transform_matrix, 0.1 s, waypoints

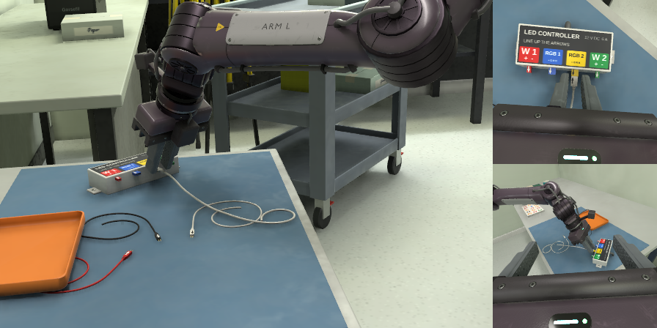R 462 -180 297, 37 89 -26, 92 -40 -4, 110. L 604 25 38, 34 -37 -87, -74 -67 0, 18. Camera 428 1053 400, 3 -94 -34, -100 -2 -4
right matrix: 0.136 0.918 0.373 0.462 0.227 -0.395 0.890 -0.180 0.964 -0.037 -0.262 0.297; gripper: 0.110
left matrix: 0.584 -0.739 0.336 0.604 -0.642 -0.673 -0.366 0.025 0.496 -0.002 -0.868 0.038; gripper: 0.018

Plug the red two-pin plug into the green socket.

right matrix: 0.136 0.917 0.374 0.462 0.227 -0.396 0.889 -0.181 0.964 -0.036 -0.263 0.297
left matrix: 0.578 -0.743 0.337 0.604 -0.642 -0.669 -0.374 0.029 0.503 0.000 -0.864 0.053
